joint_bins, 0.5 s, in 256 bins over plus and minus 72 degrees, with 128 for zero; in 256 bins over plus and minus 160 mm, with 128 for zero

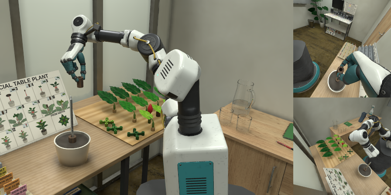R joints -16 135 59 0 99 111, 454 -376 376, -32 19 -93, 54 84 -2, 8, tips 15 31 124, 16 63 125, 7 46 63, -10 43 56, -22 42 51. Torso joints 221. Base. Camera 146 793 823, 3 -92 -40, -100 -6 6

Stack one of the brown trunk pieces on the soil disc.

130 125 139 126 106 142 0 129 128 128 128 128 128 128 128 128 128 128 128 128 128 128 128 128 128 128
